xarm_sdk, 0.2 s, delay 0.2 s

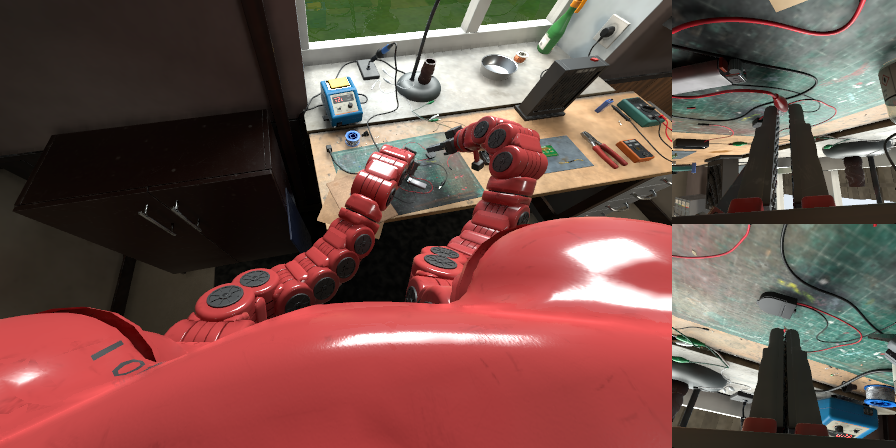R 645 -436 28, 61 12 -78, -34 93 -12, 1. L 603 -347 20, 49 -54 -68, 74 67 0, 8. Camera 145 -14 590, 44 -8 -89, -18 -98 0
right.set_servo_cartesian([645.0, -435.5, 28.3, -171.2, 37.5, -154.6])
right.set_gripper_position(5)
left.set_servo_cartesian([603.0, -347.4, 19.6, 179.9, 47.3, 132.0])
left.set_gripper_position(87)

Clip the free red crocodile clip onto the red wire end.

right.set_servo_cartesian([635.5, -422.6, 29.9, -192.9, 42.4, -168.7])
right.set_gripper_position(2)
left.set_servo_cartesian([604.8, -348.2, 25.9, 178.3, 48.8, 121.9])
left.set_gripper_position(0)
